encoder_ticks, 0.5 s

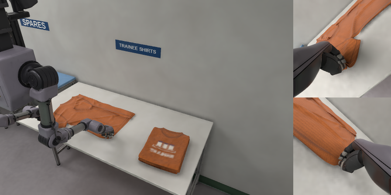R joints -10 -5 84 -3 -33 -4, 410 -231 815, 6 0 -100, 100 5 6, 0, tips 16 45 121, 21 58 125, 5 57 124, -11 53 122, -30 55 109. L joints -25 -2 97 8 -34 -16, 314 237 815, 3 -1 -100, -99 15 -3, 0, tips 15 -46 121, 21 -57 125, 5 -57 124, -11 -53 122, -30 -54 110. Torso joints 643. Base. Camera -500 -1010 1900, 76 38 -53, 46 -89 2
1929,1993,3003,2019,1669,2005,0,16,45,121,21,58,125,5,57,124,-11,53,122,-30,55,109,1769,2020,3149,2143,1660,1867,0,15,-46,121,21,-57,125,5,-57,124,-11,-53,122,-30,-54,110,643,0,0,2048

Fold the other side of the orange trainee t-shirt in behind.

1939,1992,3009,2016,1630,2007,0,19,66,111,20,42,119,5,50,121,-11,52,122,-30,54,109,1772,2010,3182,2107,1612,1890,0,19,-67,110,20,-42,119,5,-50,121,-11,-52,121,-30,-54,110,643,0,0,2048
